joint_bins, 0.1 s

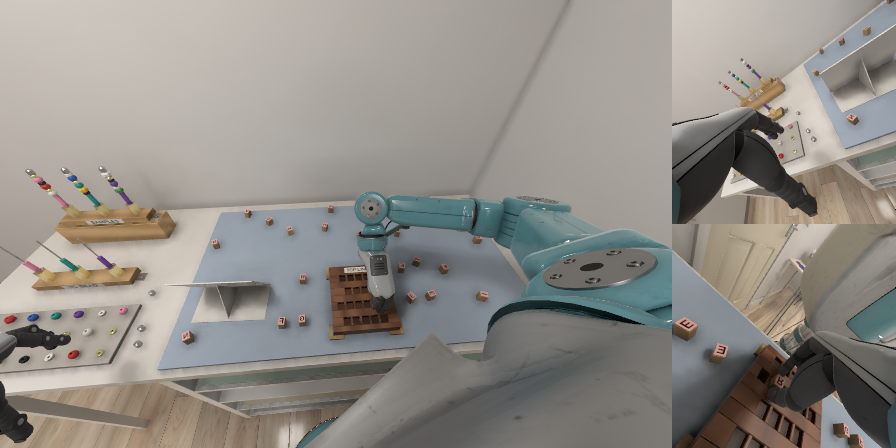R joints 40 61 -52 115 99 -97 -102, 278 -270 47, -2 1 -100, -86 51 2, 11, tips 15 29 124, 15 65 126, 7 44 66. L joints -37 122 25 135 49 -42 80, 428 256 161, 0 0 -100, -98 20 0, 96, tips 15 12 123, 21 -106 124, 4 -106 125. Torso joints 333. Base. Head -35 45. Camera 126 -47 551, 58 -41 -71, -57 -82 0

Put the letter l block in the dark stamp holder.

130 129 129 130 131 126 130 32 128 128 128 128 128 128 128 128 128 128 128 128 128 128 128 128 255 128 128 128 128 128 128 128 128 128 128 128 128 128 128 128
